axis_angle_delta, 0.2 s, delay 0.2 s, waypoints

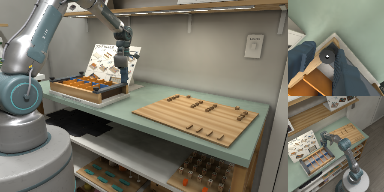R 591 -110 100, 0 0 -100, -95 -30 0, 38. Base. Camera -398 -600 359, 89 34 -30, 35 -94 1

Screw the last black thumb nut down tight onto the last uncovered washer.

position: 0.5 -0.4 0.1; rotation: 0.01 0.00 1.00 25.1; gripper: 0.0
base: 0.0 0.1 0.0
